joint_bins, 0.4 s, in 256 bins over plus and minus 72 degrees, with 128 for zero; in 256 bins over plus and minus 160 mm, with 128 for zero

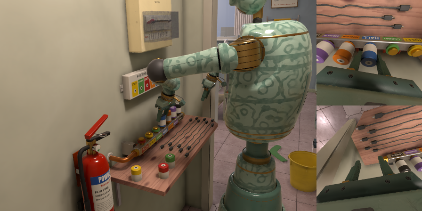R joints 1 52 -14 134 74 -110 76, 354 -310 153, 34 0 -94, 1 100 0, 52. L joints 84 17 -110 94 80 -74 98, 477 32 123, 32 -7 -94, 20 98 0, 41. Torso joints 428. Base. Camera -127 1197 615, 45 -84 -31, -89 -46 -4

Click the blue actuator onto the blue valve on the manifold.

128 128 128 129 128 128 128 120 130 129 129 130 130 126 129 71 128 128 128 128
